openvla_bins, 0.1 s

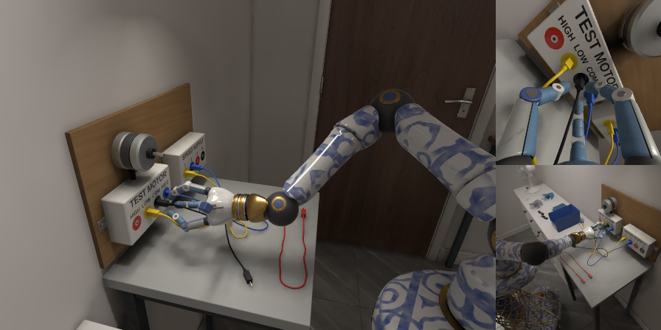R -170 94 705, -96 0 27, 16 -81 57, 27, tips 0 -23 146, 18 11 146, -18 10 147. Camera 505, 2 -90 -43

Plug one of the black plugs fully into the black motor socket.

135 128 126 124 134 115 47 128 128 128 128 128 128 128 128 128
